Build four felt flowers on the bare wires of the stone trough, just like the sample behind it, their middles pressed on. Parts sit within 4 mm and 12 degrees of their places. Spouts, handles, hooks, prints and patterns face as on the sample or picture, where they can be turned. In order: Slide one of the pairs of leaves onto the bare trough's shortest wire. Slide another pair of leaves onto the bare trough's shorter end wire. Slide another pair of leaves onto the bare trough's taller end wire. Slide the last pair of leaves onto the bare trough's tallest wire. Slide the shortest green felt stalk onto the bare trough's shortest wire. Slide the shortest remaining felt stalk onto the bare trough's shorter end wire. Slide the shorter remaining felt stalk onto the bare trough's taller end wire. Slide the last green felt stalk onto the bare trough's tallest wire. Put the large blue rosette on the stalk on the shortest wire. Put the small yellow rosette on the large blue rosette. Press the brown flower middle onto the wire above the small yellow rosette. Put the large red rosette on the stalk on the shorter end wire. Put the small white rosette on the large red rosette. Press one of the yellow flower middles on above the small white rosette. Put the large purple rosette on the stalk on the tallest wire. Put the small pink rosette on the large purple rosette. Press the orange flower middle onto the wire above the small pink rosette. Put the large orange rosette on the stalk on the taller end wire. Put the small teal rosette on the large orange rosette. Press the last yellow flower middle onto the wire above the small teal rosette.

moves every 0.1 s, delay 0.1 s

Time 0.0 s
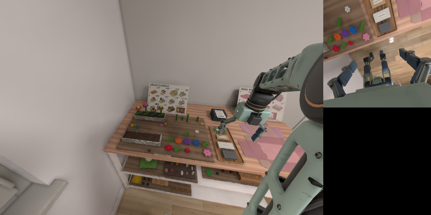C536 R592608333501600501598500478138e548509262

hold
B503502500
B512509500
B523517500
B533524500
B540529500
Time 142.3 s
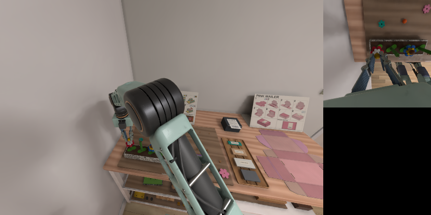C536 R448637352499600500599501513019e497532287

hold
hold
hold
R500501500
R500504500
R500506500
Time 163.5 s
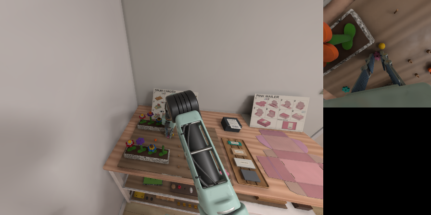C536 R513672389500600501590501457022e517552316

R491475493500501500500
R484468487500502500500e489478481
R477463480499503500500
R471463476499504500500
R469465474499505499500
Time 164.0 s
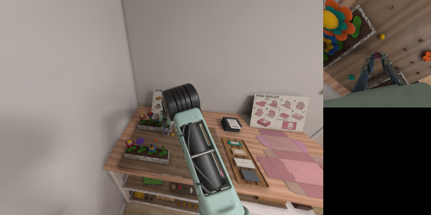C536 R506658383500600502589501454022e513542307

R467466473499505499500
R466468472499504500500
R466470472500504500500
R465472471500505500500
R464473471499505500500
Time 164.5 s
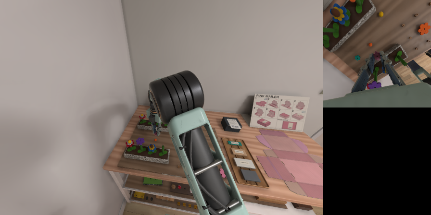C536 R488640368500600502585501447022e507529291

R464475471499505500500
R465478472499505500500
R470484476499504500500
R476491482500503501500
R486500489500502501500
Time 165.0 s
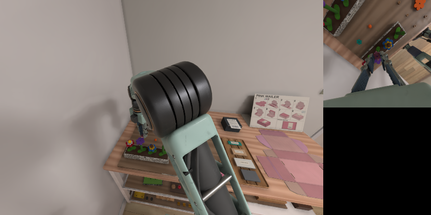C536 R470627353501600501580500439022e504523278

R494506494
R498507498
R499505500
hold
hold
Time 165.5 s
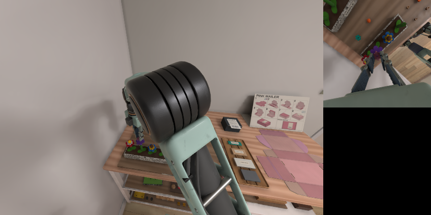C536 R466629349500600501578501438022e503523277

hold
R500501500
R500503500
R500505500
R500505500
R500505500
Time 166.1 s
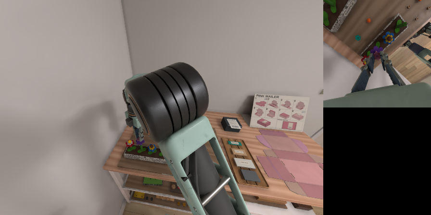C536 R466630349500600501578501438022e502523277

R500505500
R500506500
R500506501
R500505501
R500505500
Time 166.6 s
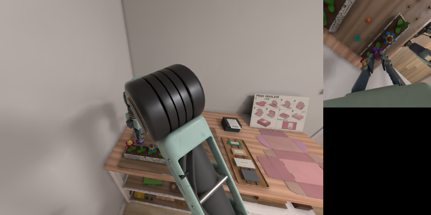C536 R466633350500600501578501438022e502524278

R500504500500500500520
R500502500
hold
hold
hold
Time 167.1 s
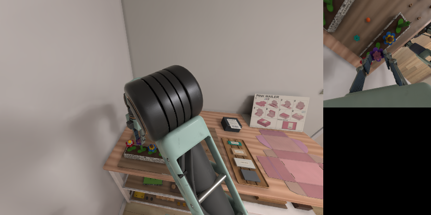C536 R466635349500600501578501438042e501524278

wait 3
R500494500
R500487500
R501483502
R504484506500499500500
R510495513500496500500
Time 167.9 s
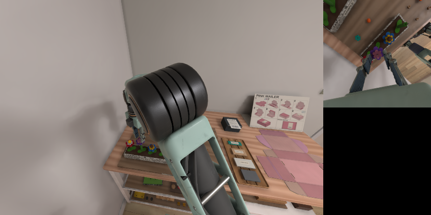C536 R466630350500600502578501438042e503523277

R516507522500494500490
R520521528499493500500
R523529532500492500500
R523534532500492500500
R523537531500492500500e499524530
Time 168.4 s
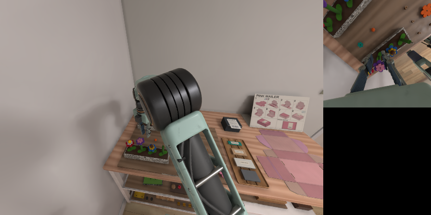C536 R475636362500600501585501447032e504528287

R522540529501492500500
R520540527501493500500
R515536521501494500500
R511532515501496500500
R505524508501498500500
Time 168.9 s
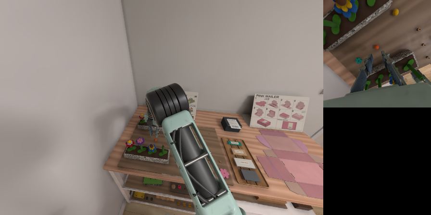C536 R486657377500600500591500459032e504542303

R502516503
R500509501
R500505500
hold
hold
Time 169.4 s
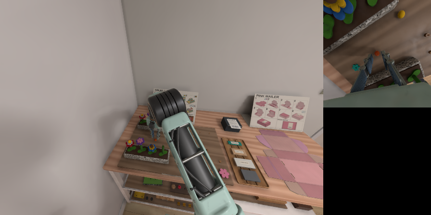C536 R487665379500600501592500461032e504547307

hold
R500503499
R500508499
R499513500
R500514500
R500512500
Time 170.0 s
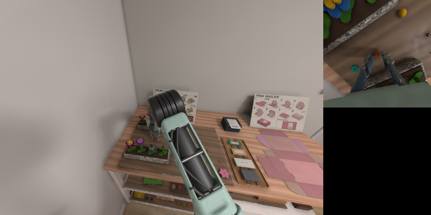C536 R487668379500600501592500461032e504548308

R500508500
R500504500
hold
hold
R500499500500500500480
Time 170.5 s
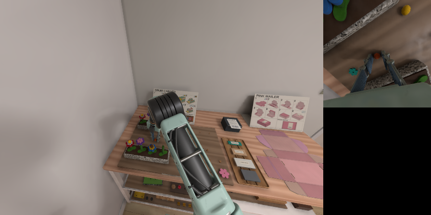C536 R487672379500600501592500461032e503550309

hold
R500500500
hold
hold
hold
